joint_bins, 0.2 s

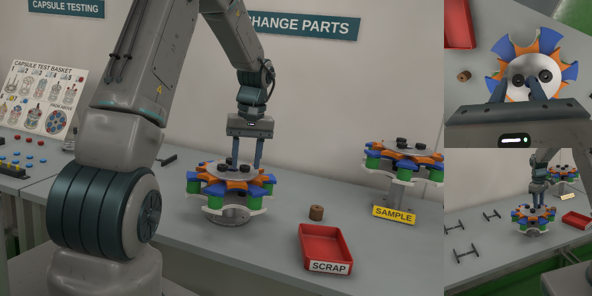R joints -17 28 -14 100 8 52 147, 565 59 158, 0 0 -100, -54 84 0, 44. Torso joints 550. Base. Camera -242 -330 476, 83 47 -30, 52 -85 8

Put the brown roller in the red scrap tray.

144 128 139 114 121 140 73 130 128 128 128 128
